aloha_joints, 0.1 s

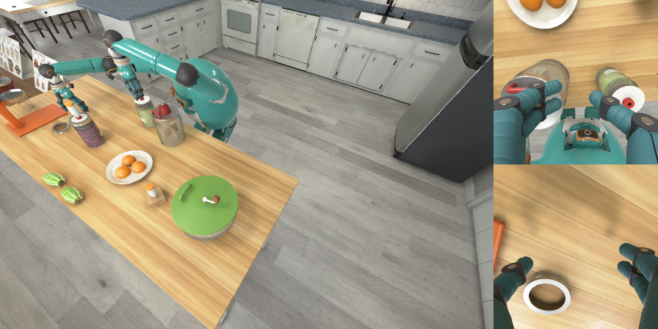R joints 108 62 -63 44 86 -102 -122, 643 -405 67, 0 1 -100, -62 79 1, 101, tips 0 -60 145, 12 58 147, -12 58 147. L joints 153 52 -86 83 -51 104 -23, 440 57 286, 1 0 -100, 0 -100 0, 32, tips 0 25 145, 12 -24 147, -12 -24 146. Torso joints 401. Base. Camera 773 1018 854, -50 -39 -77, -66 75 5
[2.674, 0.911, -1.504, 1.457, -0.890, 1.811, -0.393, 0.25, 0.000, 0.025, 0.145, 0.012, -0.024, 0.147, -0.012, -0.024, 0.146, 1.878, 1.087, -1.092, 0.772, 1.509, -1.778, -2.126, 0.80, 0.000, -0.060, 0.145, 0.012, 0.058, 0.147, -0.012, 0.058, 0.147, 0.401, 0.000, 0.000, 0.000]

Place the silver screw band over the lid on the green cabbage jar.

[2.669, 0.897, -1.507, 1.437, -0.894, 1.814, -0.401, 0.25, 0.000, 0.025, 0.145, 0.012, -0.024, 0.147, -0.012, -0.024, 0.146, 1.883, 1.068, -1.097, 0.727, 1.504, -1.774, -2.152, 0.80, 0.000, -0.060, 0.145, 0.012, 0.058, 0.147, -0.012, 0.058, 0.147, 0.401, 0.014, -0.013, 0.026]
